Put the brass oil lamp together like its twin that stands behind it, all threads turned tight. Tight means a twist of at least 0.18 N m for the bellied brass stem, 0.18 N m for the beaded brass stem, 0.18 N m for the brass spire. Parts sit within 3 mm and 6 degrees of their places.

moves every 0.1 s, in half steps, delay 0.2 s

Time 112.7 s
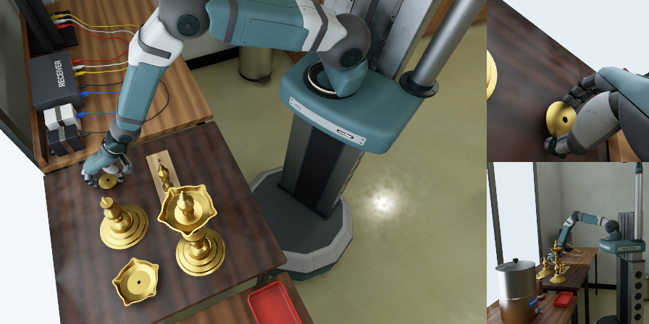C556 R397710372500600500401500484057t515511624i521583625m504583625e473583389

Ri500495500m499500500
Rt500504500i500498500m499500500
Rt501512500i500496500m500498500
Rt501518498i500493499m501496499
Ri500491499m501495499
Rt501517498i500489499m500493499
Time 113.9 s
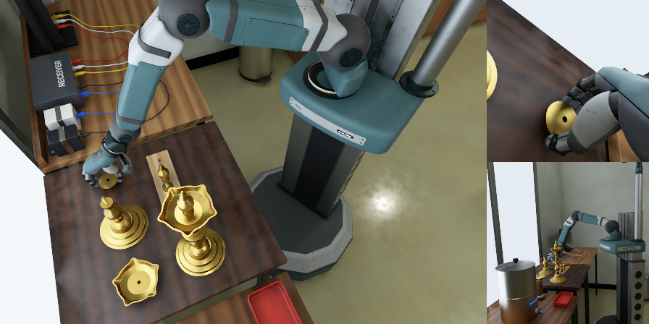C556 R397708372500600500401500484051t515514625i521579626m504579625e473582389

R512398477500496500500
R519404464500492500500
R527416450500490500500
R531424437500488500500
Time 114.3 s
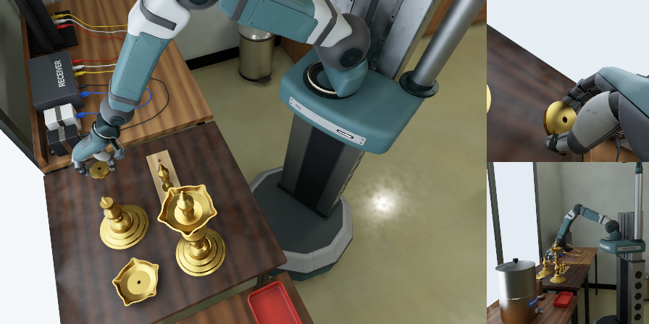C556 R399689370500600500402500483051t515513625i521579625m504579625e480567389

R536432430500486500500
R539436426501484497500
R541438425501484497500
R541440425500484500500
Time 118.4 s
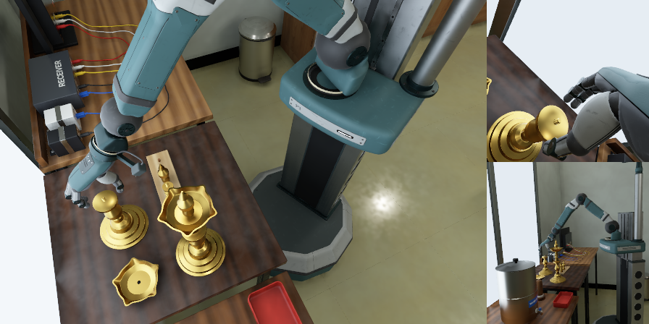C556 R418664337499600503410500456061t515508625i521584625m504584625e498549377

R590514555497508499500t500503500i500498500m500498500
R587532554499506498500t500500499
R580542549499506498500t500506499i500495499m500497499
R563554539499506498500t500502500i500498500m500499500
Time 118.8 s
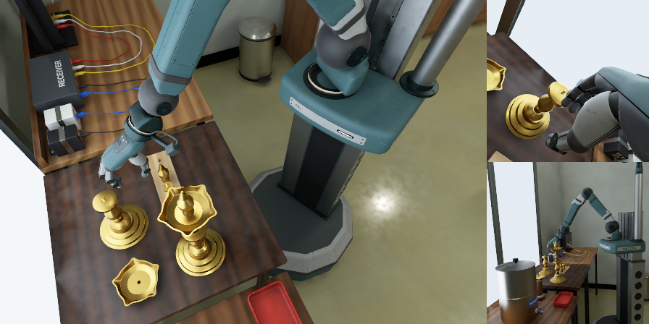C556 R436663348499600501408499460045t515516625i521576625m504576625e508539382

R545564528i500501500
R525564516501502497500m500501500
R508554507
R501532502
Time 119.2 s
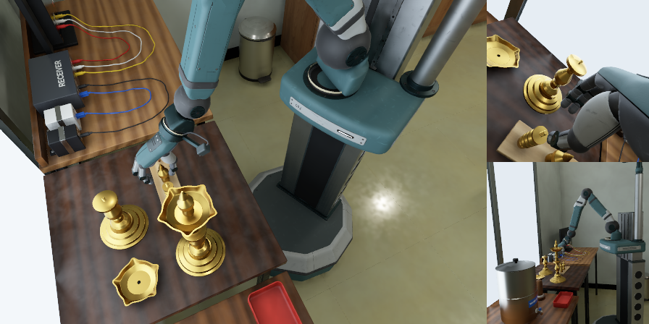C556 R448674355500600500407500463041t515518624i521574625m504575625e506540383

hold
hold
hold
R501518502
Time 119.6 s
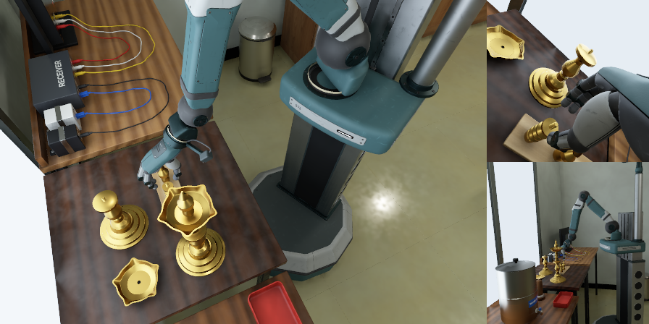C556 R448680356500600500407500463042t515518624i521575625m504575625e501544381

R501538502
R501546502
R500544500
R500534500
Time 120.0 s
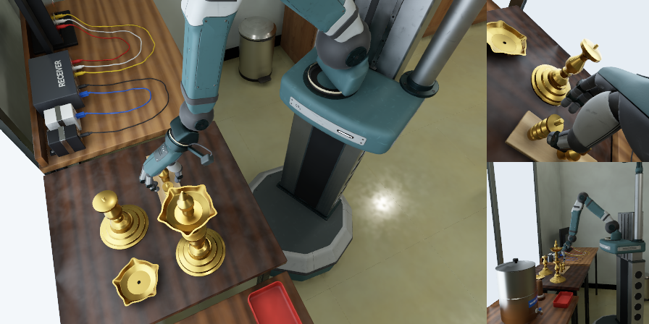C556 R449685356500600500407500463042t515518624i521575625m504575625e498547380

R500524500
R500512500
hold
hold
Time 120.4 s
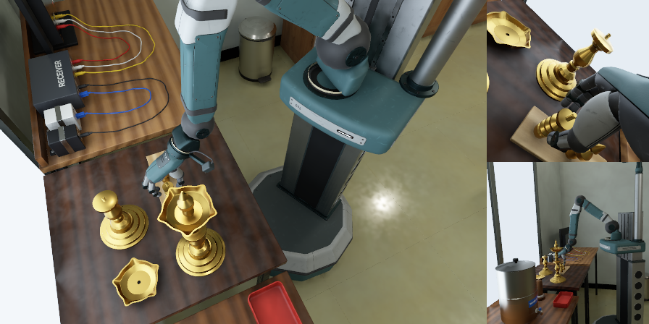C556 R449692356500600500407500463042t515518624i521575625m504575625e493553378

Rt500506500i500496500m500496500
hold
Rt500505500i500495500m500496500
Rt500505500i500496500m500496500
Rt500504500i500496500m500496500
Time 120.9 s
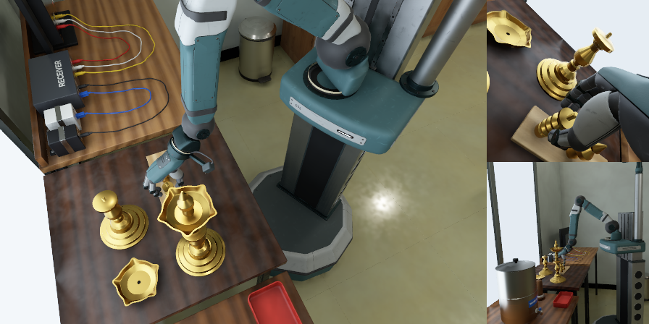C556 R449692356500600500407500463035t515522625i521572625m504572625e493553378

Rt500504500i500496500m500496500
Rt500505500i500496500m500496500
Rt500505500i500496500m500496500
Rt500505500i500495500m500496500
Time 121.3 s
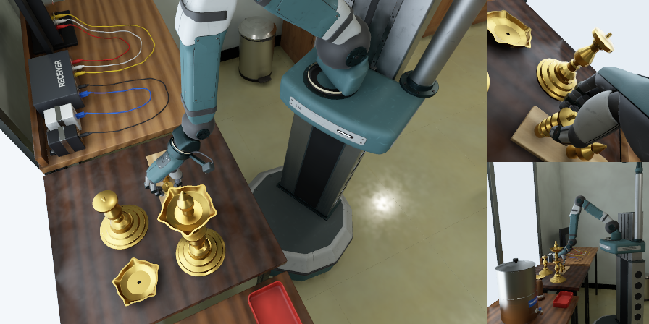C556 R449692356500600500407500463025t515527625i521567625m504568625e493553378

Rt500499500i500495500m500496500
Ri500497500m500498500
Rt500507498i500498499m500500499
Rt501514496i500497498m500499499
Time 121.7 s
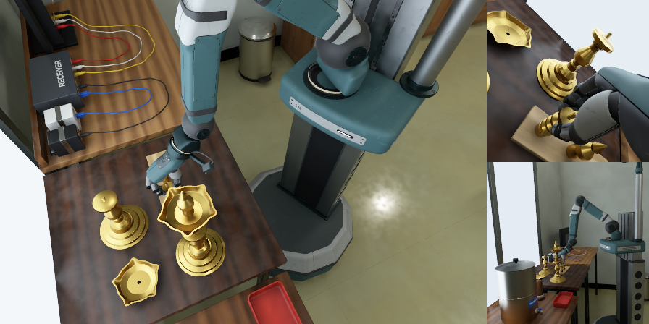C556 R449692356500600500407500463018t515530625i521562626m504563625e493553378

Rt501517495i499494498m500498499
Rt501513497i499493498m500496499
Rt501511497i499492498m500494498
Rt501510497
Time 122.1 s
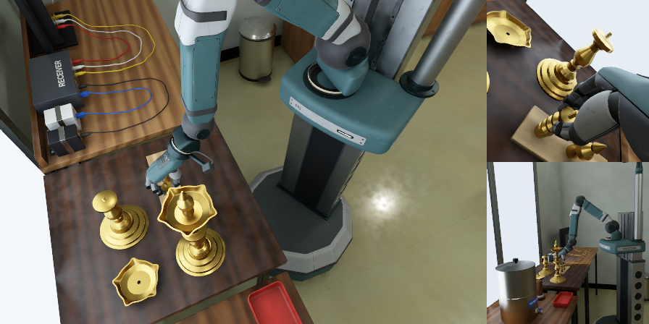C556 R449692356500600500407500463015t515534624i521562625m504564625e493553378

hold
hold
R500468500
R500432500
R503404501
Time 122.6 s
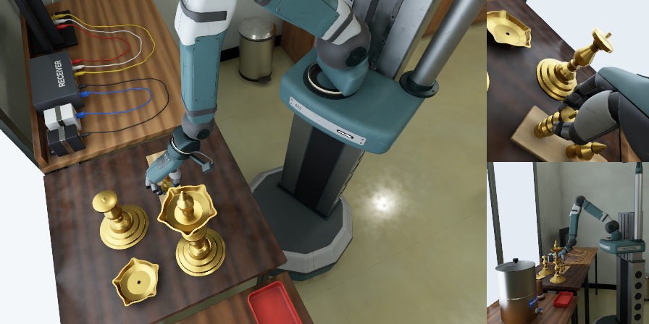C556 R449692356500600500407500463015t515534624i521562625m504564625e493553378

R500390500
R492388493
R480392488501496502500
R460404474503492505500
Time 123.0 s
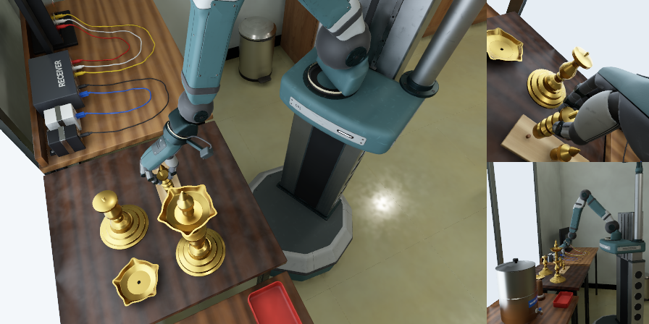C556 R449674356500600500407500463014t515534624i521562625m504563625e506540383

R439422461504488507500
R422442450505486509500
R414458445505486509500
R412464441505486509500
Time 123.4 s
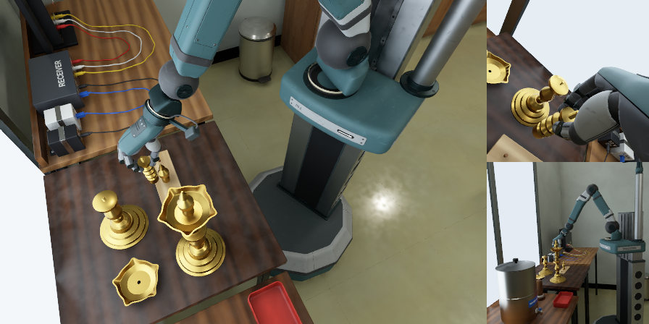C556 R441654351497600502409498458014t515534624i521562625m504563625e517533387

R417472445505486509500
R437490460503490510500
R461510476501494506500
R484512488
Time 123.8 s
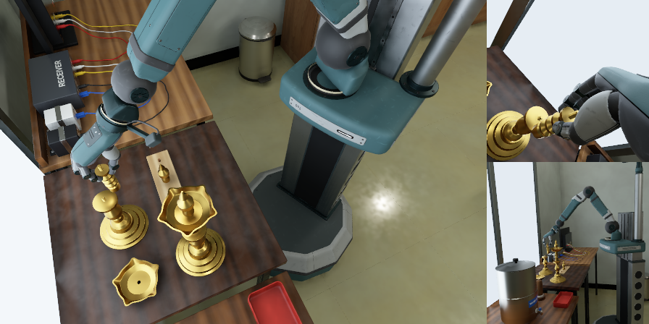C556 R423647339491599505414495449014t515534624i521562625m504563625e511537382

R495504496
hold
hold
R501506502496506500500
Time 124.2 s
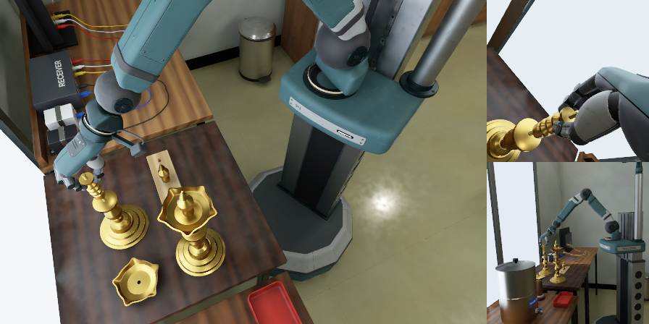C556 R417648336488599506416493446014t515534624i521562625m504563625e507540380

R502512503492512498500
R505514504494510497500
R502512503
R501514502
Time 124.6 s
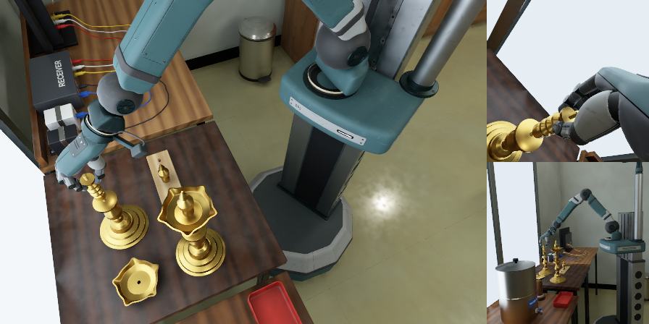C556 R417650336489599503414492450014t515534624i521562625m504563625e506541380

R500512500
R500506500
hold
hold
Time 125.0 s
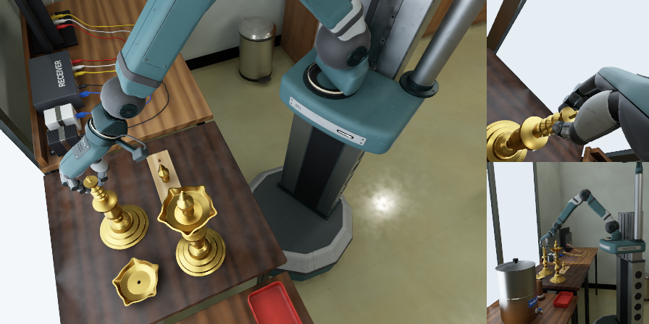C556 R418653336490599502413492452014t515534624i521562625m504563625e505542379

R501502502t501507498i500494498m500497499
Rt500502499i500498499m500499499
Rt500499500i500501500m500501500
Rt500497500i500503500m500503500
Rt500495500i500505500m500505500
Rt500485500i500513500m500512500
Rt500487500i500511500m500509500
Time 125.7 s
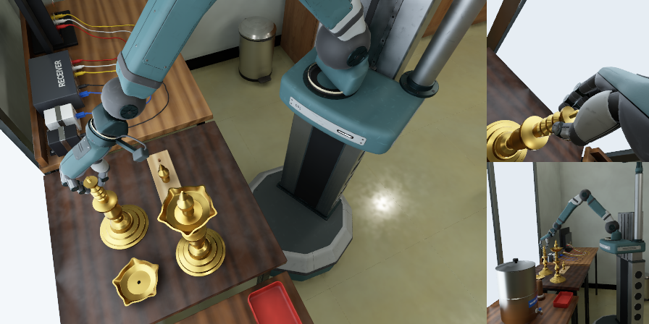C556 R418653337490599502413492452017t515532624i521564625m504565625e505542379

Ri500506500
Rt500497500
hold
R499500498503496501500t500500501
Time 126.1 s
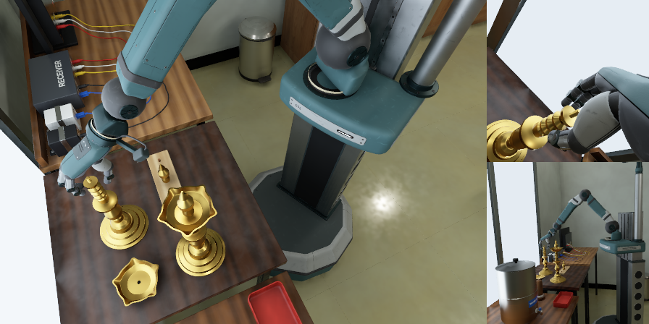C556 R418653337490599502413492452042t515519624i521576625m504575625e505542379

R502500495526468502500
R504500491549438502500
R503502489562422496500
R500502491562418484500
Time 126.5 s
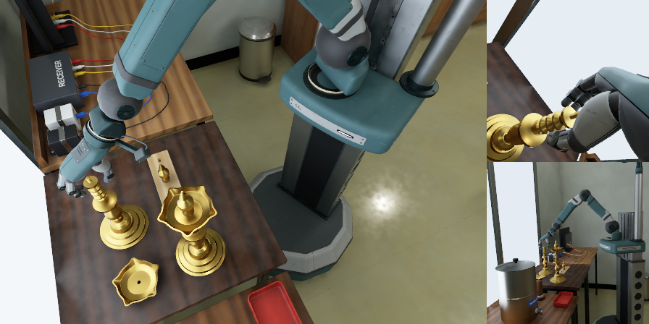C556 R418653337488598513421498438042t515518625i521575625m504575625e504542379

R498502492560416476500
R499502494554414470500
R503502496548414467500
R504500500541410466500
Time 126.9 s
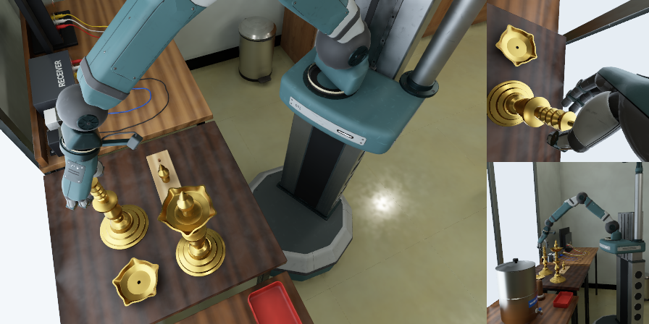C556 R417653336481587545471538412042t515518625i521575625m504575625e500548374

R504500503532406471500
R505500504521402477500
R507500508511398487500
R506500510504396495500
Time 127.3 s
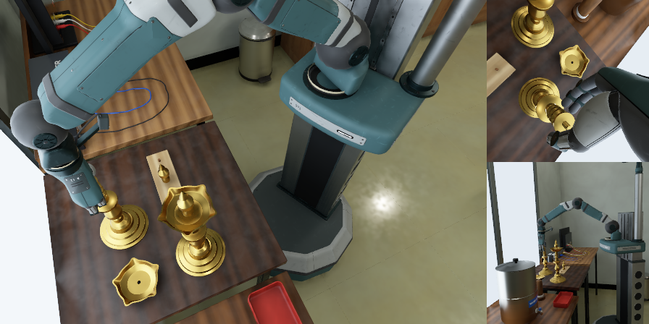C556 R417653336466580550538560430042t515518625i521575625m504575625e493558368

R504498511502396499500
R502500512500394500500t500501500m500501501
R500500512500394500500t500505499i500497500m500499500
R499500510500402500500t500505500i500496500m500496500
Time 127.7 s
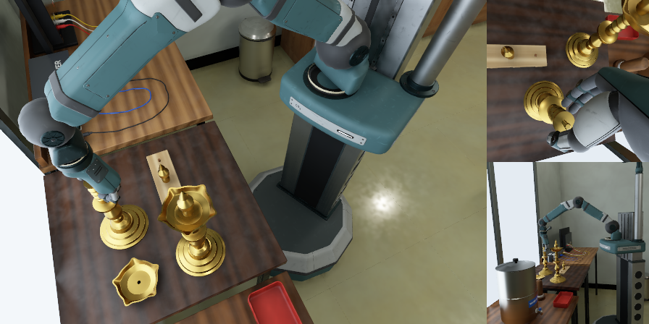C556 R418653337442580517577560478042t515518625i521575625m504575625e494556369

R499500507500438500500t500505500i500495500m500495500
R499500503500476500500t500499500i500495500m500495500
Ri500495500m500495500
Ri500501500m500495500
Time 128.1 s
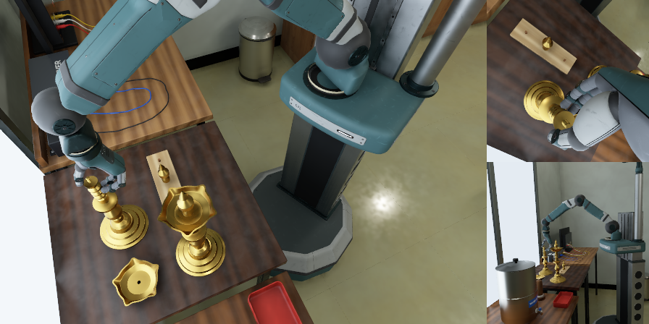C556 R417653337442580483577560522035t515521625i521571625m504571625e496552372

Ri500501500m500495500
Rt500504499i500497499m500500499
Rt500508499i500493499m500499499
R499500498500508500500t500508499
R502500495500548500500m500498499
R501500490500590500500
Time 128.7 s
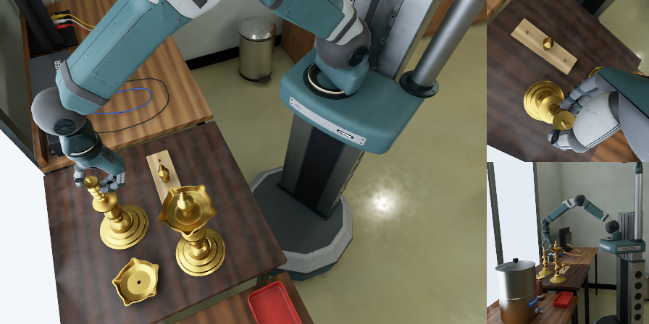C556 R417653337442580483577560522033t515521624i521570625m504569625e496552372

R499500487500610500500t502506499
R497500486500616500500t502507499m500498500
R495500487500616500500
R492502490500618500500
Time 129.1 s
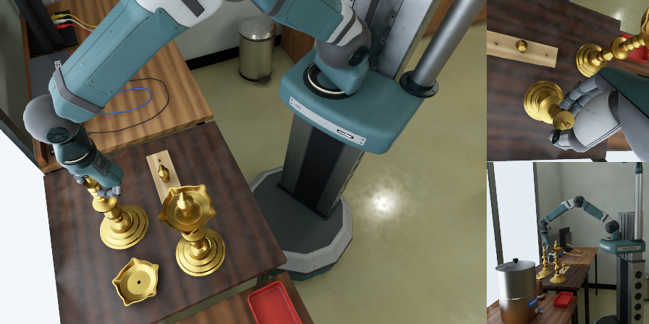C556 R418653337442580515577560480032t514522624i522570626m504568625e495555370

R491502491500616500500
R490500494498616501500
R489500497499618503500t502509499i499494499
R488500500500618500500t503510498i499494498
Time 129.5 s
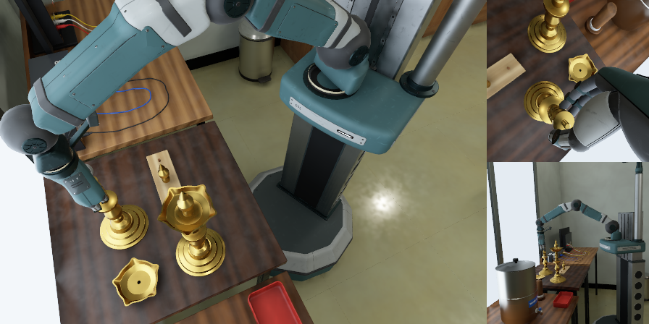C556 R417653336473580554537560429032t514521624i522569626m504567625e490563367

R488502502500616500500t503511498i499493498
R489502504500616500500
R490500506500616500500
R491500509500616500500
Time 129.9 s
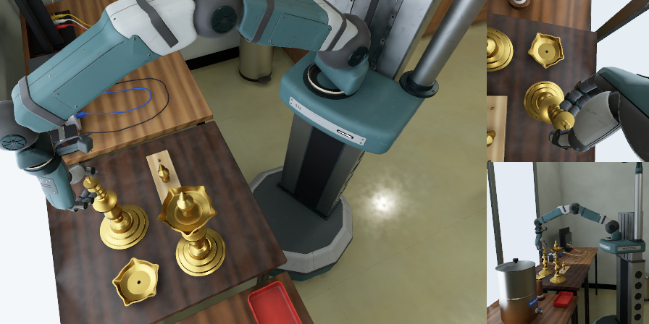C556 R416653336522580556471560426032t514522624i521569625m504568625e486568368

R494502510500618500500
R497500511500618500500
R500500512500618500500
R502502512500616500500
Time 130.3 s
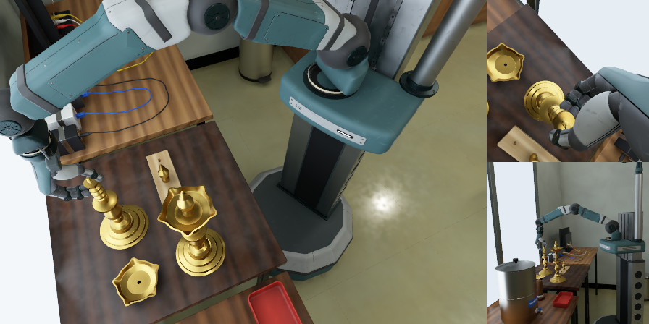C556 R416653336557580521425561472031t514522624i521568625m504568625e484568371

R504502511500616500500
R509500511500616500500
R509502509500616500500
R513502507500616500500
